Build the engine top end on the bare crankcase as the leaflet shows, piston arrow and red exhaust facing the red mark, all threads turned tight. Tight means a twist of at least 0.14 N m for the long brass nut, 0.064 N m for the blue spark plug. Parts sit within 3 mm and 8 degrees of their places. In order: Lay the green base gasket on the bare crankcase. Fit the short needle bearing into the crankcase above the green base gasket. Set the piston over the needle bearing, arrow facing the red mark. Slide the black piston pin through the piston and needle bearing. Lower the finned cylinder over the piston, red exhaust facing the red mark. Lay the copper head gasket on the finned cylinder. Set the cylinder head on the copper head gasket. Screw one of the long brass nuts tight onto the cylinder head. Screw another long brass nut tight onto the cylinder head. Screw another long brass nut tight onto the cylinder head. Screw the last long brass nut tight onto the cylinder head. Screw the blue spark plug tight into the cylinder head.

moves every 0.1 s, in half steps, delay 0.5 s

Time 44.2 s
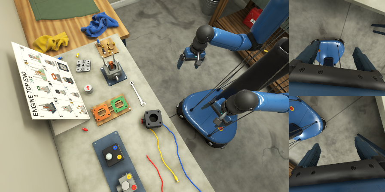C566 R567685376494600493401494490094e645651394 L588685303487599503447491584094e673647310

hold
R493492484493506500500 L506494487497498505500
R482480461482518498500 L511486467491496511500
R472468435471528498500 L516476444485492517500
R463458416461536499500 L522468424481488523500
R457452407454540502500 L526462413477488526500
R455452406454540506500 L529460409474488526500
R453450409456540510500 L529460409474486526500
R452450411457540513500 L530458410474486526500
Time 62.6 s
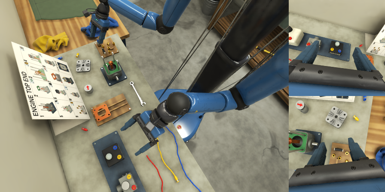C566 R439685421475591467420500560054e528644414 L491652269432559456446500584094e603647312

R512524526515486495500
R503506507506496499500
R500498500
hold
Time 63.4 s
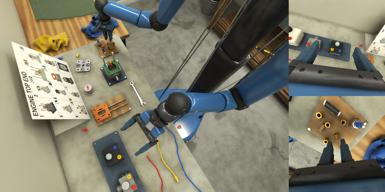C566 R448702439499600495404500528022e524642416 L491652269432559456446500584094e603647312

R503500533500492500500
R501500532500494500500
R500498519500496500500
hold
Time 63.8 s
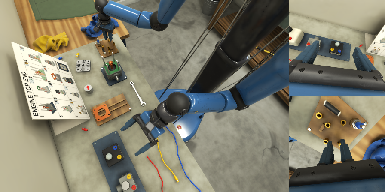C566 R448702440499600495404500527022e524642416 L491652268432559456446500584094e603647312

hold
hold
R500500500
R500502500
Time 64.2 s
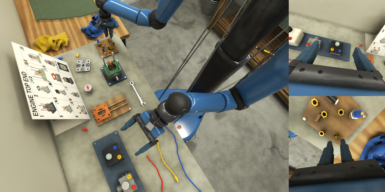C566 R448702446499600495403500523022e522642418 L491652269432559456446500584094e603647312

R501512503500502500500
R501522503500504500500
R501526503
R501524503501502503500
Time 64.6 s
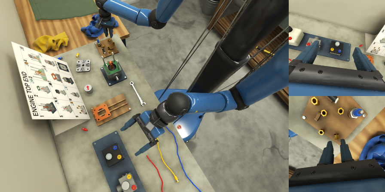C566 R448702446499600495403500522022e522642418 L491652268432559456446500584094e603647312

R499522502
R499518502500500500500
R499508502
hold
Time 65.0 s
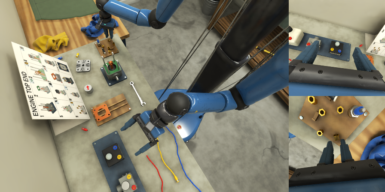C566 R448706446499600495403501524022e522641418 L491652269432559456446500584094e603647312

hold
R500500500500500500490
hold
hold
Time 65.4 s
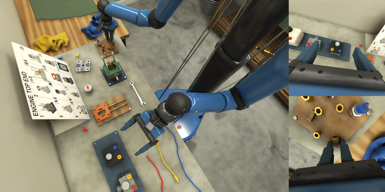C566 R448710447499600495403500525022e522641419 L491652269432559456446500584094e603647312

hold
hold
hold
R501484487500496500500
R503468469500490500500
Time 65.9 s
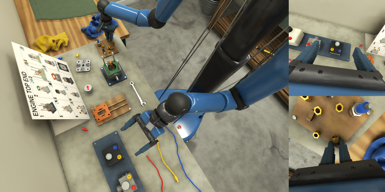C566 R448710447499600495403500525015e522641419 L491652269432559456446500584094e603647312

R505462444500478500500
R505462421500468500500
R504464411500462500500
R505464409498460499500
R505464409498462499500
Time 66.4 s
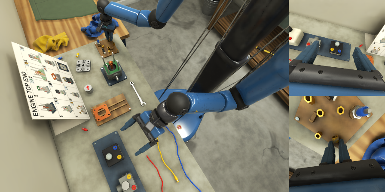C566 R448706444499600495402500521015e523642417 L491652269432559456446500584094e603647312

R502464409498462499500
R504462408498462499500
R505462409500462500500
R506468414500464500500
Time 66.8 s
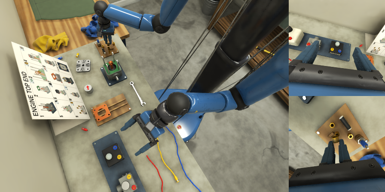C566 R450697422500600495400500490015e527644411 L491652268432559456446500584094e603647312

R508474423498470499500
R512482439498484499500
R516492460
R510500480
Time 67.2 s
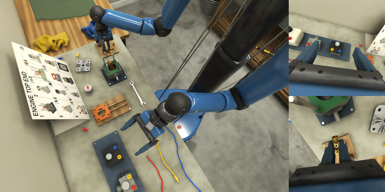C566 R450690405501600496406500465015e528644407 L491652269432559456446500584094e603647312

hold
hold
hold
R505500492
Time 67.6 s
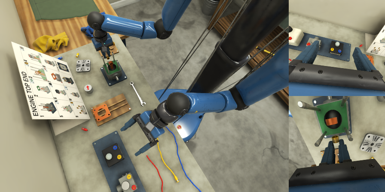C566 R453686391503600496412500452015e529644404 L491652268432559456446500584094e603647312

R510500480500498500500
R510500480
R510500485
R508500486
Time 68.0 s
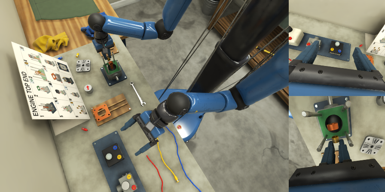C566 R453686390503600495412500453015e529644404 L491652269432559456446500584094e603647312

R507500488
R507500488
R506500490
R504500493
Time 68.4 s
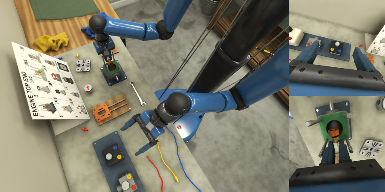C566 R456686386503600495412500452015e531645403 L491652268432559456446500584094e603647312

hold
hold
R500500500500500500500
hold
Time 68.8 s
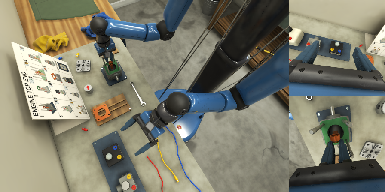C566 R457686384502600495412500452015e532645403 L491652269432559456446500584094e603647312

hold
hold
hold
hold
hold
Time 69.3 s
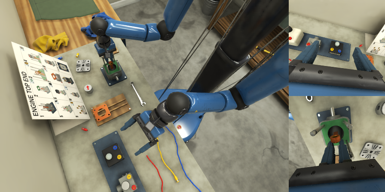C566 R457686384502600495412500452015e532645402 L491652269432559456446500584094e603647312

hold
R500500500500500500510
R500500500500500500505
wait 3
R500500500500500500497
hold
hold
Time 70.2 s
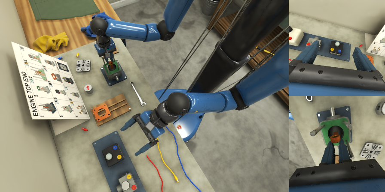C566 R457686384502600496412500452018e532645402 L491652269432559456446500584094e603647312

R499498506
R496498510
hold
R499500502500500500503
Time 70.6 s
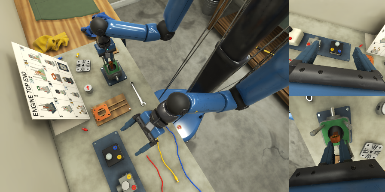C566 R457686384503600496412500452018e532645402 L491652269432559456446500584094e603647312

hold
R500500500
hold
hold
R500500500500500500490
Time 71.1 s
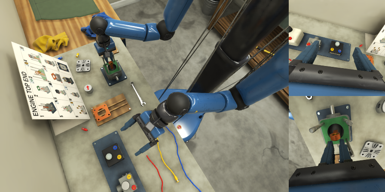C566 R456686385503600496412500452018e531645403 L491652269432559456446500584094e603647312

hold
hold
hold
hold
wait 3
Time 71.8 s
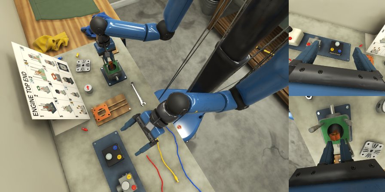C566 R456686385503600496412500452018e531645403 L491652269432559456446500584094e603647312

R502500497
R504500493
R504498493
R503498495
R502500497
hold
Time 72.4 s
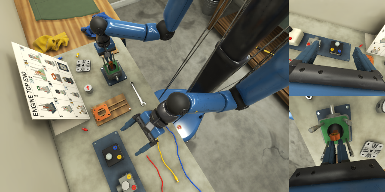C566 R456686385503600496412500452011e531645403 L491652269432559456446500584094e603647312

hold
hold
R493500515
R485500528
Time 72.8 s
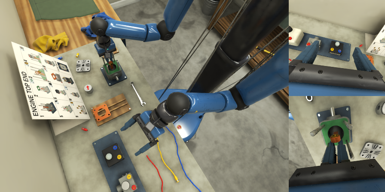C566 R457686384502600496412500452011e532645402 L491652269432559456446500584094e603647312

R480500535
R482500536
R489500521
R496498507
hold
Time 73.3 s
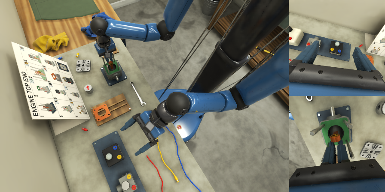C566 R456686386503600496412500452011e531645403 L491652268432559456446500584094e603647312

hold
hold
hold
R478504493494502499540
